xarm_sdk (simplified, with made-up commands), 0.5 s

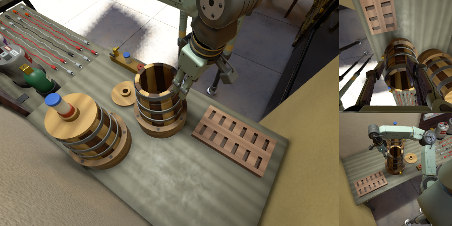R 645 78 288, -7 -18 -98, 94 -35 -1, 55. Base. Camera 914 148 652, -41 -19 -89, -41 91 -1
arm.set_servo_cartesian([644.9, 78.4, 287.7, -179.6, 10.9, 69.5])
arm.set_gripper_position(390)
base.move(0.0, 0.0, 0.0)

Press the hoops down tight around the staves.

arm.set_servo_cartesian([652.2, 80.7, 286.5, -179.8, 11.2, 65.2])
